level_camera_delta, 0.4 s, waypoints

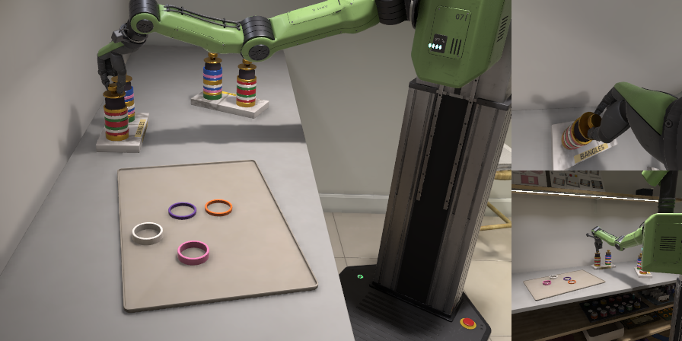R -334 491 1341, 0 100 0, -80 0 60, 13, tips 14 27 125, 17 66 125, 7 44 69, -10 42 62. Base. Camera 1450, 2 47 88, 100 -5 0

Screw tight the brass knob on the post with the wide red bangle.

R500499499500500500506t501496499i499506500m500500499r500500500 B500500500
